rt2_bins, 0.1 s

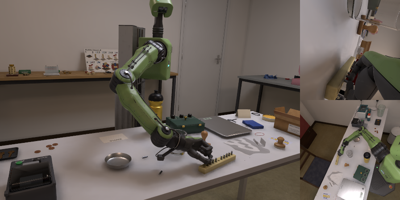R 426 -532 775, 88 -23 -41, 23 97 -3, 0, tips 18 37 106, 19 53 108, 7 44 67, -10 41 60. Base. Camera 403 -1352 1196, -27 93 -24, 96 28 4

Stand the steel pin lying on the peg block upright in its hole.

0 128 128 127 128 129 127 255 128 128 128 128 128 128 128 128 128 128 128 128 128 128 128
